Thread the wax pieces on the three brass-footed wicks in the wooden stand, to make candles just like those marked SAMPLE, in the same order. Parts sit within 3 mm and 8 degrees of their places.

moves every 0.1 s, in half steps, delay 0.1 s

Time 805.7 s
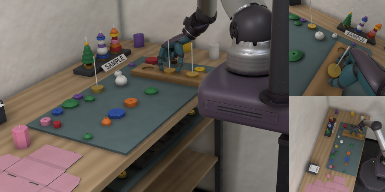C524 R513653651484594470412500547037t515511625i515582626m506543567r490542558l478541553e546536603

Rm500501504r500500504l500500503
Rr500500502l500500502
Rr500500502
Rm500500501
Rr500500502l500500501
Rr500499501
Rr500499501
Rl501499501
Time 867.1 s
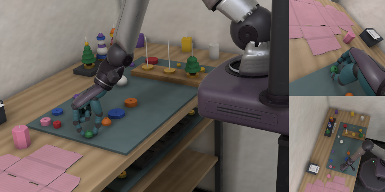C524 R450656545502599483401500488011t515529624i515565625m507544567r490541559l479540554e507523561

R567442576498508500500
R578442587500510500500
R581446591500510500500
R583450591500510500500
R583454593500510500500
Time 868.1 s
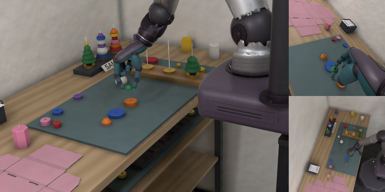C524 R480635579500599483400500501011t515529624i515564625m507544567r490542559l479540554e539507565

R585464597500510500500
R585464597500510498500
R585466597500510498500
R585468597500510500500
R585470597500510500500
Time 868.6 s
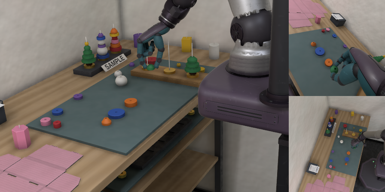C524 R498628599499599483400500508011t515529624i515564625m507544567r490542559l479540554e546505564

R587470596500510500500
R587472596500510500500
R587474596500510500500
R587478596500510500500
R587480596500510498500e508522545
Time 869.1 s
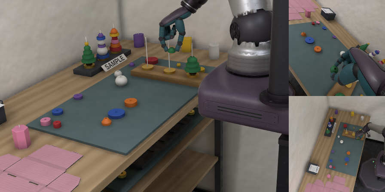C524 R516622619497599483401500515011t515529624i515564625m507544567r490542559l479540554e551506569

R578486587500510500500
R565494570500508500500
R545502550
R529506529
R515508515
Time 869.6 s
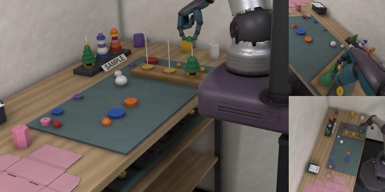C524 R531619636496598483402500522011t515529624i515564625m507544567r490542559l479540554e554510578

hold
R502502502
hold
hold
Rt501506499
hold
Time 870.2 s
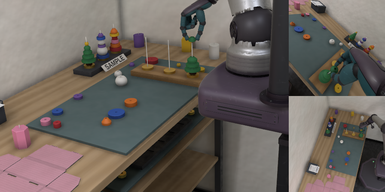C524 R533621639496598483402500522011t515529624i515564625m507544567r490542559l479540554e554512580

hold
R500498496
R499498494
hold
hold
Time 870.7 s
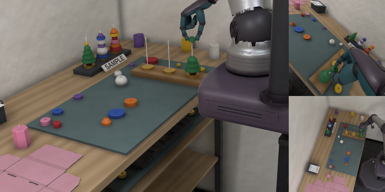C524 R533621638496598483402500522011t515529624i515565625m507544567r490542559l479540554e554512580

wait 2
R502502498
R502506500
R500510500
R500514500
R500516498
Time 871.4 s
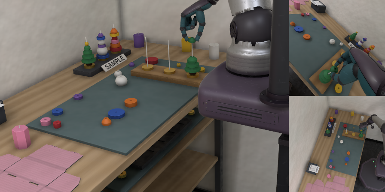C524 R533621638496598483402500522011t515529624i515565625m507544567r490542559l479540554e554512581

R502518498
R502520498
R502526498
R502536498
R502546498500502500500
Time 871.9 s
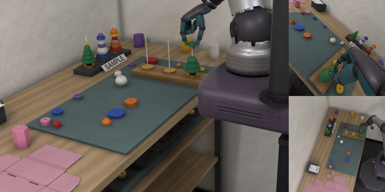C524 R533626639496598483402500522011t515529624i515565625m507544567r490542559l479540554e554514583

R502544498
R502534498
R500520498
R500512498t501504499i500496499
Rt500501500i500499500
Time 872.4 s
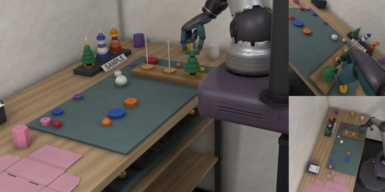C524 R533634639496598483403500522011t515529624i515565625m507544567r490542559l479540554e554517588

Rt500499500i500501500
Rt500497500i500503500
R502500498t500495500i500505500
Rt500493500i500507500m500499503r500500502l500500502
Rt500495500i500505500m500499505r500500503
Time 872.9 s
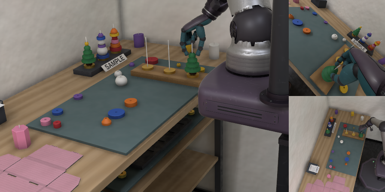C524 R533635639496598483403500522015t515526625i515568625m507544567r490542559l479540554e554518588

Rm500500506r500500504
Rl500500502
Rm500500503
R500498498r500500502l500500502
Rl500500502
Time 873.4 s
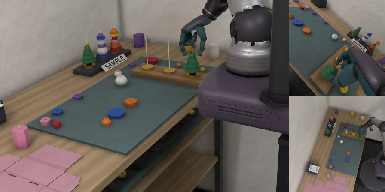C524 R533635639496598483403500523022t515521625i515573625m507543574r490541564l478540557e554518588

hold
Rr500499501
Rl501499501
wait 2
R500488500
R499478506
R493474529
R487484551t500505500i500495500
R479506578
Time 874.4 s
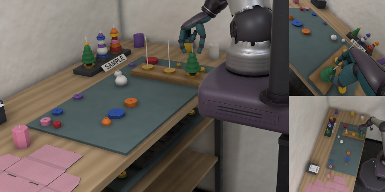C524 R533632640496598483403500523022t515521625i515573625m507543574r490540566l479539559e554517588

R475530595t500501500i500499500
R473548601t500506499i500495499m500500499r500500499l500500499e479582572
R473560601t500500499i500499500m499500500r500500501l500500501
R473566597t500505499i500495499m499500499r500500499l500500499
R474570593t500504499i500496499m500500497r500500497l500500498
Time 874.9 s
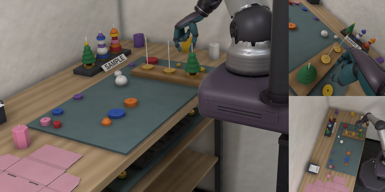C524 R528638659496598482403500522013t515527624i515567625m507543573r490540565l479539559e551530600

R481562576502500500500
R487550555i500497500m500500497r500500497l501500497
R491534533t500496501i500504501m500500502r500500502l500500502
R496522518l500500502
R497512508l500500503
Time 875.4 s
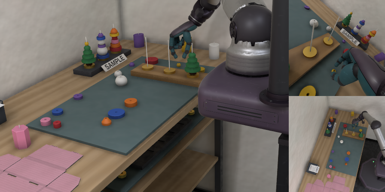C524 R524650675496598482402500522008t515531623i516563625m506543570r491540563l479539556e550548610

Ri499501500m500500502r500500502
hold
hold
R498510498
R496520500t500503500i500497500
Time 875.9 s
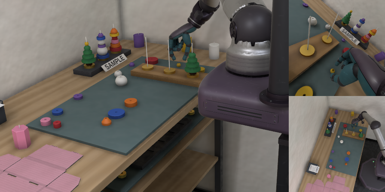C524 R523652676496598483402500522014t515527624i515567625m507543574r491540566l479539559e550550611

R496530500t500504499m500501499r499500499
R498530500t500504500i500496500m500501500r499500500
R500524498t500503500i501496500
R502516498t500502501i501496500
R502508498t500503500i501496500
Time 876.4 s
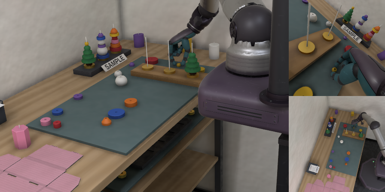C524 R523658676496598483402500522008t515531624i516563625m507544574r490540566l479539559e550554613

Rt500503500i500496500
Rt500504500i500496500
Rt499500500i499500500
Rt500505498i501496498m500500499r500500499l500500499
Ri501495498m500500497r500500497l500500497
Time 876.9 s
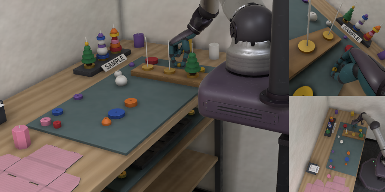C524 R523659677496598483403500522005t516532625i516560626m507544574r490540566l479539559e550555613

Rt500507498i501494498
Rm500500497r500500497
R500496496m500500497r500500497l501501498
R500488496m500500497l501501498
R499474494t500506499m500500497r500501498l501501498
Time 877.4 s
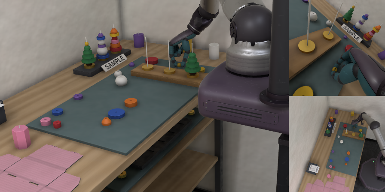C524 R523659676496598483403500522004t515533624i516559625m507544570r490540562l479540556e550555613

R501456492
R506436481
R511412465m500500499r500501498l500500499e496424462
R517396446e497402448
R521392428e500392436
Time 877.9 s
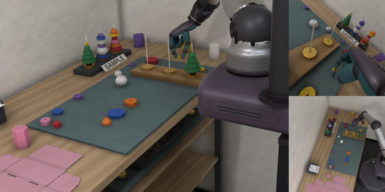C524 R524647673496598483403500522004t515533624i516559625m507544567r490541560l479541554e550546610

R526400413
R527410403
R530420395
R530428389
R530442395
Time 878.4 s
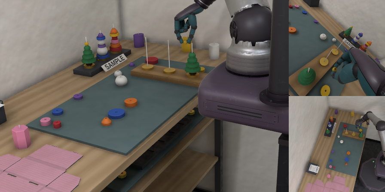C524 R529627655496599484403500522004t515533624i516559625m507544567r490541559l478540554e551524594

R524458411
R518476436
R512488457
R508496475
hold
